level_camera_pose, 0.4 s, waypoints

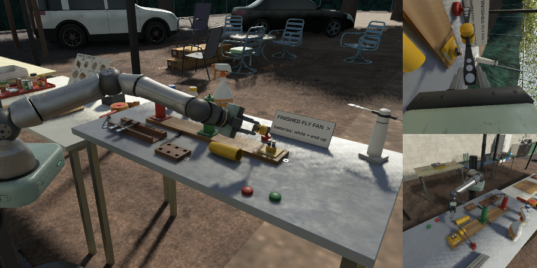R 184 428 1004, 87 40 29, 32 -90 28, 28. Base. Camera 566, 0 41 91, 100 0 0
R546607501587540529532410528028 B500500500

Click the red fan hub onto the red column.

R538608504587539529532409526019
